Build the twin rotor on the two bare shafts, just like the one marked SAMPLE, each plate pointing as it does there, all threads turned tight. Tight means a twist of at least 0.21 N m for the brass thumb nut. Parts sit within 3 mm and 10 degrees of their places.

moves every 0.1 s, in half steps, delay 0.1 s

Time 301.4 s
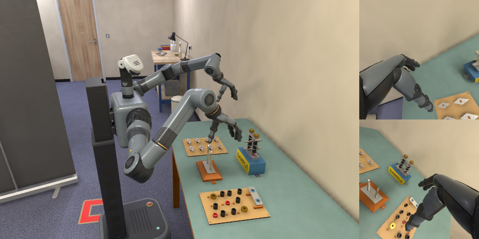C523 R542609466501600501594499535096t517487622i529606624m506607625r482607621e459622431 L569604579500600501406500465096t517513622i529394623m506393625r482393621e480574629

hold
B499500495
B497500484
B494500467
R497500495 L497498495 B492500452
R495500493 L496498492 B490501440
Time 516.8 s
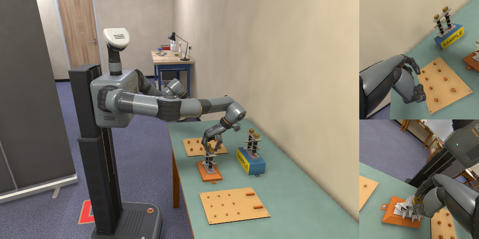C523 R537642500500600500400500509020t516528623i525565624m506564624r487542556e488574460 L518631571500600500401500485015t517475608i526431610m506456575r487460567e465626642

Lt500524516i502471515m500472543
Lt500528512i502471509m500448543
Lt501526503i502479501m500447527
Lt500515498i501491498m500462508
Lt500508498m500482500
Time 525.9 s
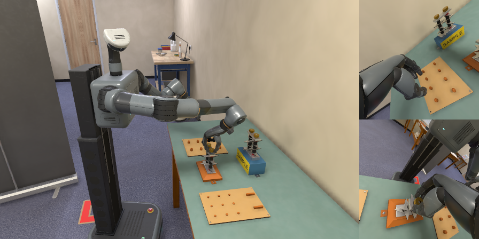C523 R536642500500600499418501558020t517527623i525561624m506565625r487540562e481570449 L519631571500600500401500485035t517479624i526428624m506427624r487460567e466626642

R502498501501610498500t501510497i500495498m500493497
R502498501501610498500m500492497r500501497e431464435
R503498500501612498500t502510498
R504496498501604498500e441454462
R501496498501584498500r500501499
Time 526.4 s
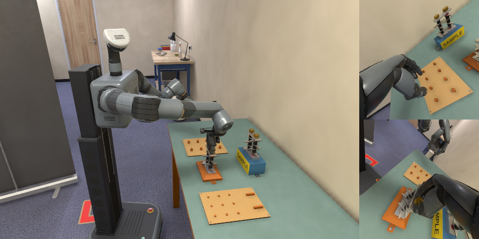C523 R536643501500600499508501600019t517528623i525561624m506565625r487541558e465560434 L518631571500600500401500485035t517479624i526428624m506427624r487460567e466627642

R501498498501566498500e469452493
R504498498501560498500
R504496498500556497500
R501498498500550497500e487472503
R500498500501544498500e485508487
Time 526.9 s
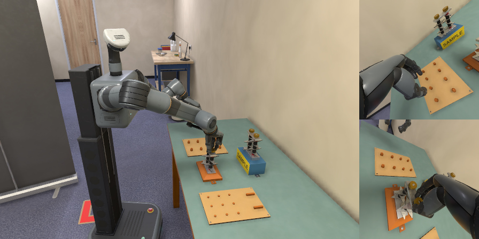C523 R536642501500600499564501577019t518527623i525561624m506565625r487542557e460549434 L518631571500600500401500485035t517479624i526428624m506427624r487460567e466627642

R498498499501544498500
R501498496501546498500
R501498496500560500500
R503498497498580499500
R504498498500592497500
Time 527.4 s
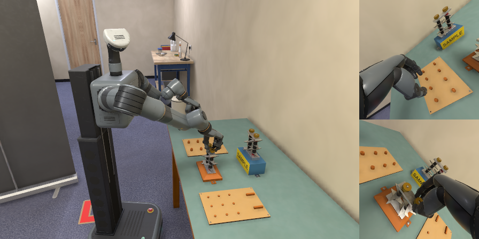C523 R536642501499600499593501537019t518527623i525561624m506564624r487542557e458558430 L518631571500600500401500485035t517479624i526428624m506427624r487460567e466627642

R503498500501602498500
R501500498501608498500e562510541
R498500499498610499500
R497500497498610499500t500511497r500501499
R497500497500610500500e564514564
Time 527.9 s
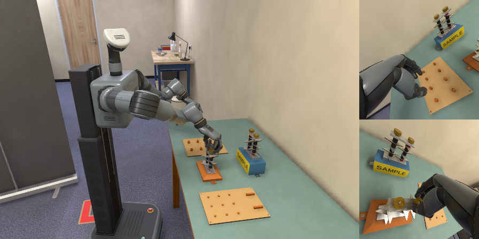C523 R537642501500600501582500443019t518527623i525561624m506564624r487542557e474563441 L519631571500600500401500485035t517479624i526428624m506427624r487460567e466627642

R495500496499592502500
R497500497499548502500
R498498496499514502500
hold
hold
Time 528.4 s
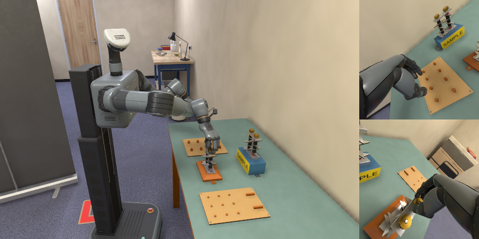C523 R537642500500600500541501409019t517526623i525560624m506563624r486543556e480565449 L519631571500600500401500485035t517479624i526428624m506427624r487460567e466627642

hold
Rt500510498i500498500m500495498
R500500497500496500500t500504499i500499500m500498499
R500500497500494500500t500499500i500501500m500501500
R498500499500494500500t500499500
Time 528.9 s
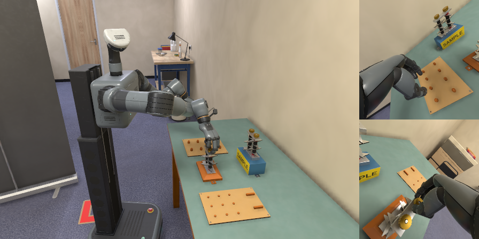C523 R537642500500600500543500410020t517525623i525560624m506564624r486543556e480565449 L519631571500600500401500485035t517479624i526428624m506427624r487460567e466627642

R498500499t500499500i500502500m500502500
R498500499500488500500t500499500i500503500m500503500
R501500498500450500500t500497500i500504500m500505500e475486471
R500500500500412500500t500497500i500504500
R499498502500394500500t500497500m500502500
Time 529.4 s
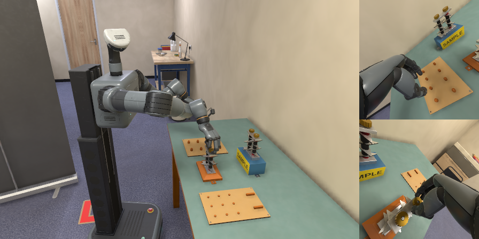C523 R537643500500600500565500424028t518522624i525564624m506568624r486543556e475562443 L519631571500600500401500485035t517479624i526428624m506427624r487460567e466627642

R497498500500390500500t499500500i500504500m500502500r500499503e429486439
R500498500500390500500t499502500i500504500r500498506
R500498503500390500500i500504501r500498507
R499500502503398500500r500498506e449482474
R499500502503406500500r500499505e471466491
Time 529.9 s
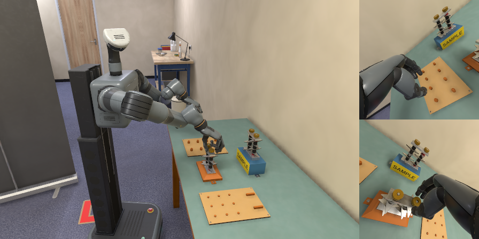C523 R536642501499600499599501515032t517522624i526570625m506571624r487541562e458559430 L518631571500600500401500485035t517479624i526428624m506427624r487460567e466627642

R500498503503420500500
R500496503503438500500e506456518
R502496501501450498500
R503496500500454500500r500500501e513476519
R500500500500456500500
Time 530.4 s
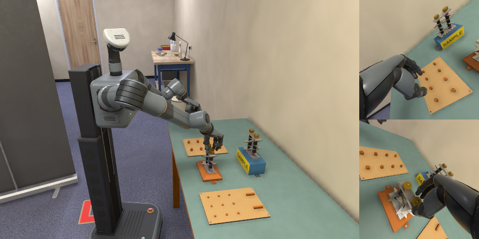C523 R536642501500600500570500571032t517522624i526571625m506571624r487540566e459549434 L518631571500600500401500485035t517479624i526428624m506427624r487460567e466627642

R497502500499450502500i500501500
R497500497499442502500
R496500499502438501500
R497500500502430501500
R497500500499412502500e549544525
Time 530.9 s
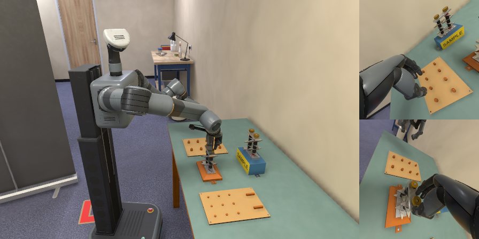C523 R536642500501600500526500597032t517522624i526571625m506571624r487540567e464560434 L518631571500600500401500485035t517479624i526428624m506427624r487460567e466627642

R497502500499398502500
R498502499499392502500e566538555
R498504496499390502500
R498502496499390502500e562524572
R498502496499390502500
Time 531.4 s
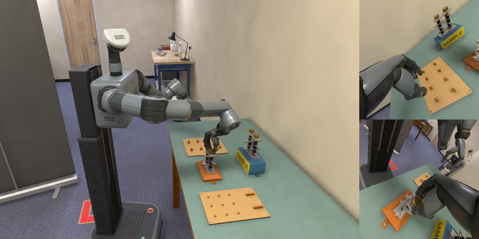C523 R536643500501600501434500575032t517522624i526571625m506571624r487540567e480570448 L519631571500600500401500485035t517479624i526428624m506427624r487460567e466626642

R500500497497390500500e547510572
R498502499497404500500
R501500498497446500500
hold
R500500497496498499500
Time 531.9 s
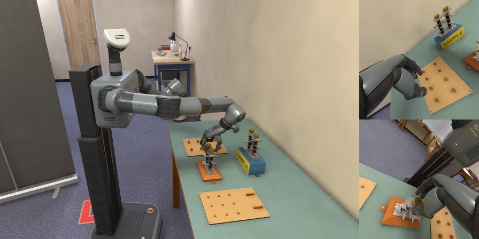C523 R536643500500600502400500509032t517522624i526571625m506571624r487540567e487572460 L519631571500600500401500485035t517479624i526428624m506427624r487460567e466627642

hold
hold
R500500500500502500500t500504500i500495500m500497500
R500500500500504500500t500506500i499494500m500495500
Ri499494500
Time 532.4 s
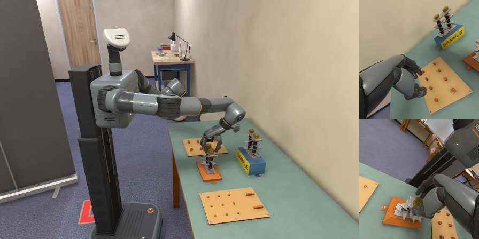C523 R536643500500600500401500510029t517524624i526569625m506569624r487540567e487572460 L519631571500600500401500485035t517479624i526428624m506427624r487460567e466627642

Rt501500500i499494500m500495500
Ri499494499m500495500
Rt500499500i499493500m500495500
Rt500502500i500499500m500499500
Rt500508498i500498499m500499499r500500499
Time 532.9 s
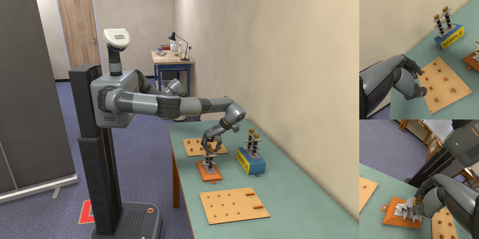C523 R536643499500600500401500511022t517524624i525561625m506563625r487540567e487572460 L518631571500600500401500485035t517479624i526428624m506427624r487460567e466627642

R501500498t501514497i500496498m500497498r500500497
Rt501515496i500494497m500494497
Rr500500497
R499498502500508500500i499493498m500493498r500500497
R499498502500546500500r500500497
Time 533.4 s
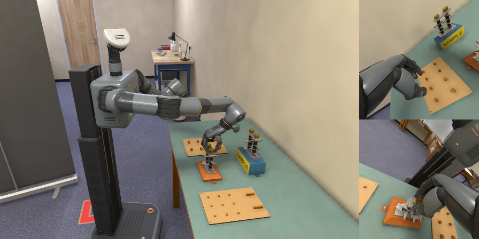C523 R536643499500600500401500512019t517527623i525561624m506564624r487540563e487572459 L519631571500600500401500485035t517479624i526428624m506427624r487460567e466627642

R499498502500588500500r500500497e471494450
R500498500500606500500e459480437
R500498500500610500500m500492497r500500497
R502498501500612500500
R503498500501612498500e432468431
